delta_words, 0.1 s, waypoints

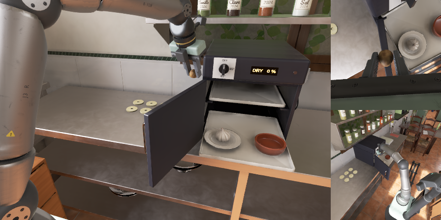R 95 220 709, 27 91 31, 75 0 -66, 30. Base. Camera 570, -1 46 89, 100 2 0

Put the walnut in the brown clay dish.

R right 88 down 26 near 41 tipaway 0 close 10 B500501500
